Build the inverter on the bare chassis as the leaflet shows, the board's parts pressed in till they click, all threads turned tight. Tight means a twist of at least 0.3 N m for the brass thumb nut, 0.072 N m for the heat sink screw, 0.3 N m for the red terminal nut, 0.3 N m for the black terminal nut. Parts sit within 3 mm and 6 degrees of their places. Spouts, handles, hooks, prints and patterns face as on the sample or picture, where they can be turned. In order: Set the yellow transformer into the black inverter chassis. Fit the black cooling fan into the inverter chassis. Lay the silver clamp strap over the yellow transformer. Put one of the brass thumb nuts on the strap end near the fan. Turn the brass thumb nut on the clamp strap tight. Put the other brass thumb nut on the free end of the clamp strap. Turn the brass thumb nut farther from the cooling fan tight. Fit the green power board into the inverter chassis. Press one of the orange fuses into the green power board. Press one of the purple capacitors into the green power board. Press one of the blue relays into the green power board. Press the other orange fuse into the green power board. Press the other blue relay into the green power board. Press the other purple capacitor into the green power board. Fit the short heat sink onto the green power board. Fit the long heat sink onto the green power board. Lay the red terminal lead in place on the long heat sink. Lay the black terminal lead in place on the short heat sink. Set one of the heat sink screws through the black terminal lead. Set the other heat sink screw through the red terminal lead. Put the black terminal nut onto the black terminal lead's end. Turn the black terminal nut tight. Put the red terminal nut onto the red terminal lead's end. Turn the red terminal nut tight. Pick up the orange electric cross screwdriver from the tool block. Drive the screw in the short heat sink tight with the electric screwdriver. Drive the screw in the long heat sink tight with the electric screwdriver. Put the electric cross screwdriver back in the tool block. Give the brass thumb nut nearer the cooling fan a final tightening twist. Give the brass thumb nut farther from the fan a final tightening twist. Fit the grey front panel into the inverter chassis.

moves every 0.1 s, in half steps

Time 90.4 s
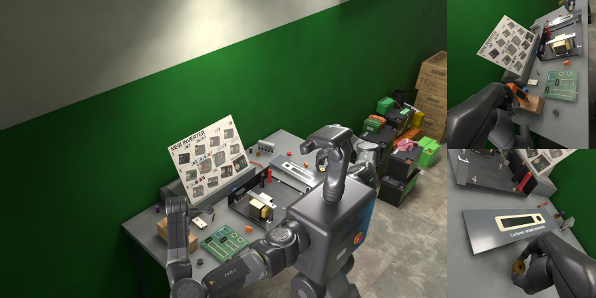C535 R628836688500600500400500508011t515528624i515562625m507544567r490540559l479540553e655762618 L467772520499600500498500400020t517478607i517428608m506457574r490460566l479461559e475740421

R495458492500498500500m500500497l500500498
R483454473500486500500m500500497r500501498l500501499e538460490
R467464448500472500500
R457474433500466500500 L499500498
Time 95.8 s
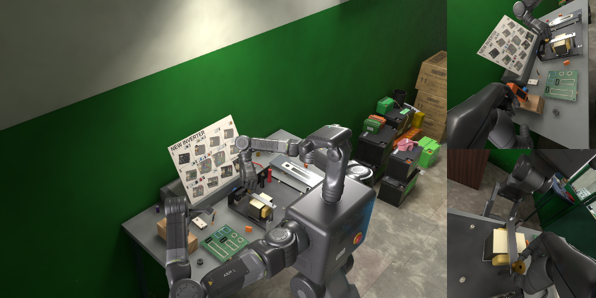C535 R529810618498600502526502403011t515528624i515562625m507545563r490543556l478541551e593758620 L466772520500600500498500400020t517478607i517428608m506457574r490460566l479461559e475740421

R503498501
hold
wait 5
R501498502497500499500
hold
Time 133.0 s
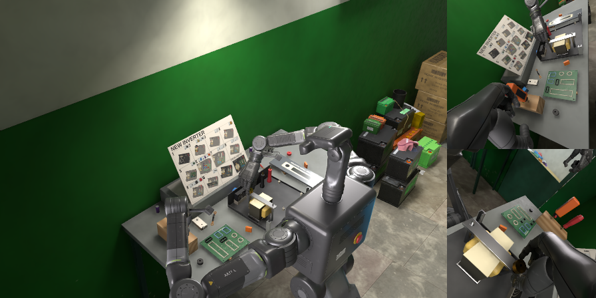C535 R529811618499600500455499411018t515524624i515570625m506543574r490540566l479540560e610743626 L466772520500600500498500400020t517478607i517428608m506457574r490460566l479461559e475740421

R503498501503390501500
R502498499502390499500e394502464
R503500498503390498500
R503498501504390500500
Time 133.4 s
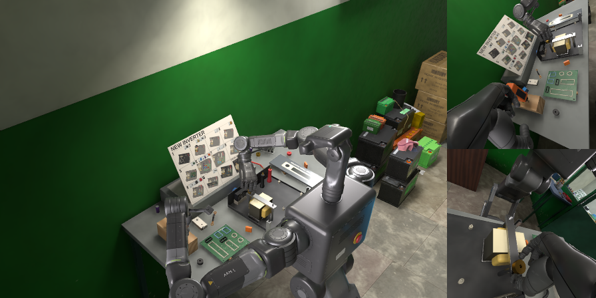C535 R529811618499600499535500406018t515524624i515570625m506543574r490540566l479540560e588745620 L466773520500600500498500400020t517478607i517428608m506457574r490460566l479461559e475740421

R504498502503390498500e427492461
R504498502503400498500
R502496503504422500500
R505498504504448500500e486484490
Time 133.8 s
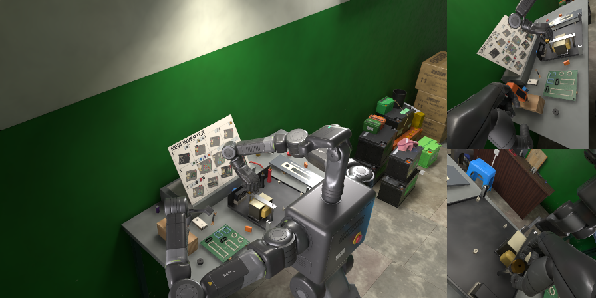C535 R529811617499600499587500451018t515524624i515570625m506543574r490540566l479540560e578743614 L466773520500600500498500400020t517478607i517428608m506457574r490460566l479461559e475740422

R504498502502476499500
hold
hold
hold
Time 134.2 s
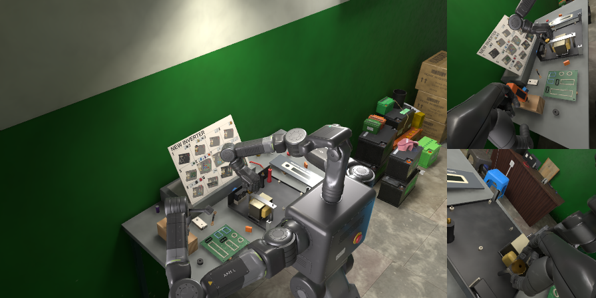C535 R529811618500600500592500461018t515524624i515570625m506543574r490540566l479540560e576742613 L466772520500600500498500400020t517478607i517428608m506457574r490460566l479461559e475740422

R504496502
R502494503
hold
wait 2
Rt500504500i500495500
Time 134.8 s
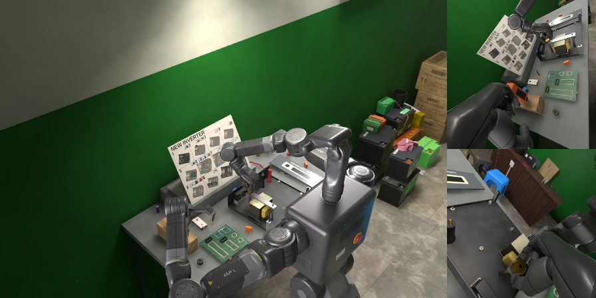C535 R529811618500600500592500461018t515524624i515570625m506543574r490540566l479540560e576742613 L466772520500600500498500400020t517478607i517428608m506457574r490460566l479461559e475740421

R504498500
Rt500504500i500495500
R503498501501502502500t500503500i500495500
Rt500499500i500495500
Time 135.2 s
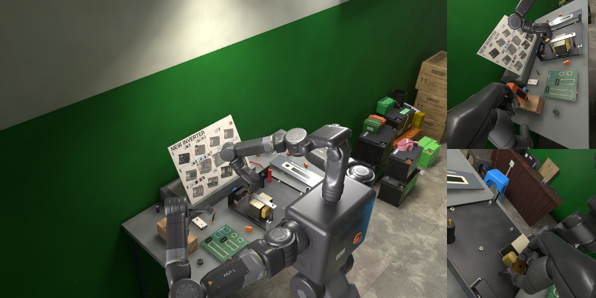C535 R529811618499600500592501460012t515527624i515565626m506543574r490540566l479540560e577742613 L466772520500600500498500400020t517478607i517428608m506457574r490460566l479461559e475740421

R503498501500506500500t500502500i500497499
R503498501500522500500t501508498i501491497m500500498r500500498l500500498
R503498501500542500500t501514496i502486495m500500497r500500497
R503498501498570501500t502515496i502485495m500500497l500500497e524510515
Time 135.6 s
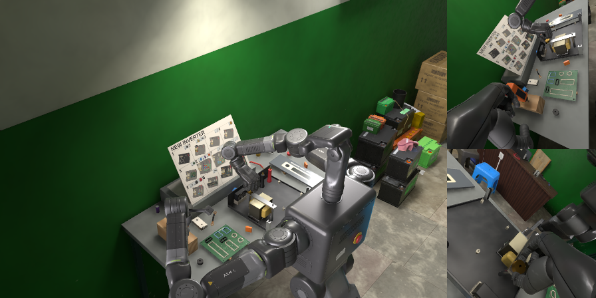C535 R529811618500600500584500446010t514528624i515563625m506544572r490540564l479540558e578743614 L466772520500600500498500400020t517478607i517428608m506457574r490460566l479461559e475740422

R503498501498596501500t502515496i502484495m500500497r500500497
R503498501498606501500m500500497r500500497l501500498e562506534
R503498501501608502500i502485495m500500497r500500497l501501498
R503498501501608502500m500500497r500500497l500501498
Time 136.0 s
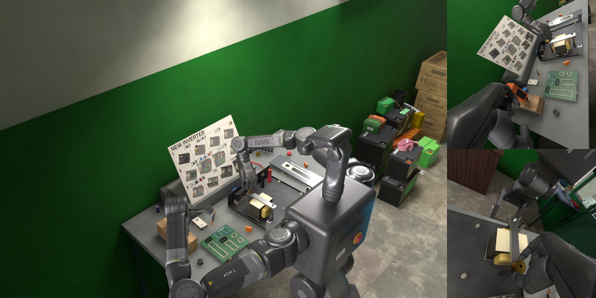C535 R529811618500600500535500406010t514529624i515564625m506544569r490540561l479540556e590744621 L466772520500600500498500400020t517478607i517428608m506457574r490460566l479461559e475740422

R501498502498608501500e603494534
R502498503498608501500m500500497r500501497l500500498
R502498503499606503500e599480522
R504498502499606503500m500500497l500501498
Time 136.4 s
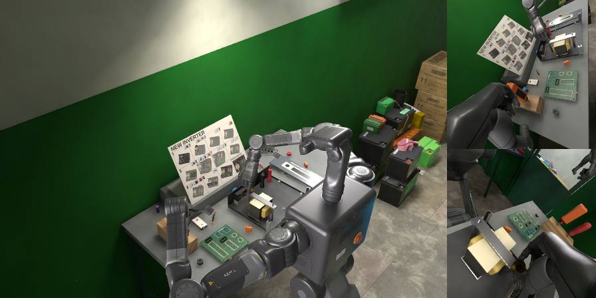C535 R529811618500600500449500414009t515530624i515564625m506544565r490541558l479541553e611742627 L466772520500600500498500400020t517478607i517428608m506457574r490460566l479461559e475740421

R504498502501604502500
R504500502501588502500m500501498r499501499l500501498e554456503
R502500503499568503500
R502498503501558502500
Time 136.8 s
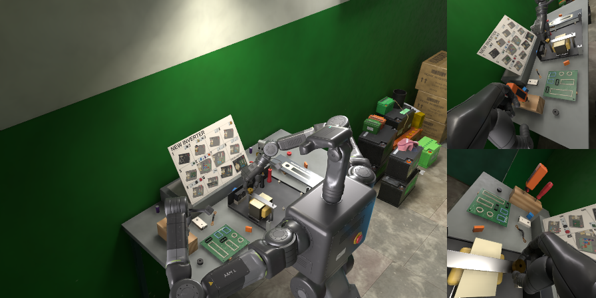C535 R529811618500600500407500462010t515530624i515564625m506545563r490542557l478542551e622734627 L466772520500600500498500400020t517478607i517428608m506457574r490460566l479461559e475740421

R504498502501556502500r500501499e495432492
R504500502501548502500
R504500502500542500500e483458492
R506498501500540500500e502494499
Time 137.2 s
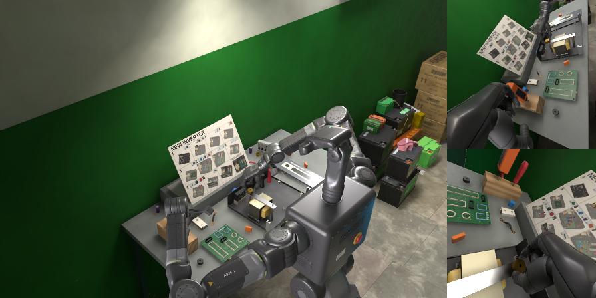C535 R529811618499600500400499498010t515530624i515564625m506545563r490543556l478542551e620723626 L466772520500600500498500400020t517478607i517428608m506457574r490460566l479461559e475740422

R506500501500540500500e515522505
R504500502500542500500e517548508
R506500501499562498500e515570509 Le502498499
R504500502500586500500
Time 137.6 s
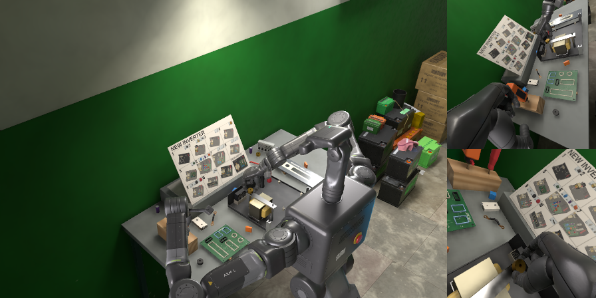C535 R529811618500600499406500533010t515530624i515565625m506545563r490543556l478542551e623732627 L466772520500600500498500400020t517478607i517428608m506457574r490460566l479461559e475740422

R504500502500602500500
R504498502500608500500
R504498502500608500500
R504500502502608499500t499513496i503483495e404516483
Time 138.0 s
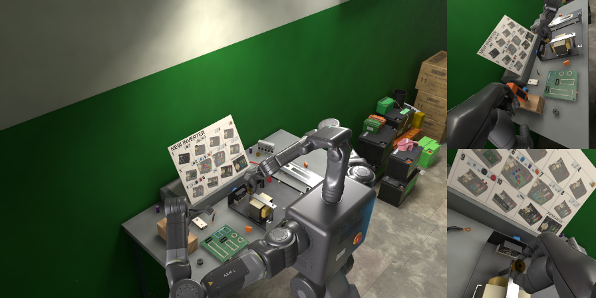C535 R529811618499600499455500589010t516530624i515564625m506545563r490543556l478542551e611739627 L466772520500600500498500400020t517478607i517428608m506457574r490460566l479461559e475740421

R506500501501608497500e402508477
R506498501499608498500e409510473
R506498501500608500500t502515496i501485495
R506500498499608498500e428504470
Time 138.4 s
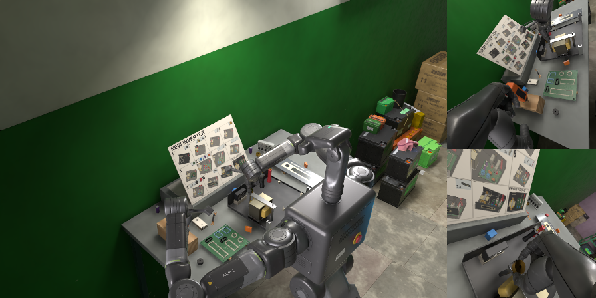C535 R529811618499600500533500594010t513528624i516563625m506545563r490543556l478542551e592743622 L466773520500600500498500400020t517478607i517428608m506457574r490460566l479461559e475741422

R506500498499606498500e428472465
R506500498499606498500e430452462
R506498498500592500500e445458466
R503498498500570500500t505516496i502486496e463480476
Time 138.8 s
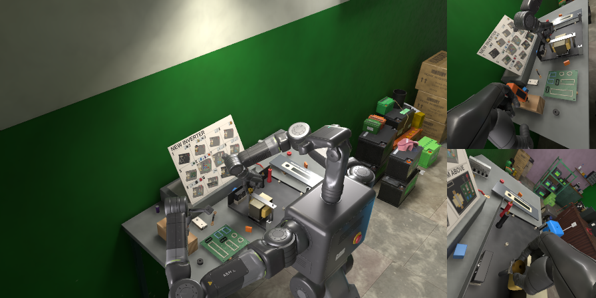C535 R529811619499600500585500552011t512528624i515562625m506545563r490543556l478542551e579735615 L466772520500600500498500400020t517478607i517428608m506457574r490460566l479461559e475740421

R504498500500496500500e500502500
L504496500
hold
hold
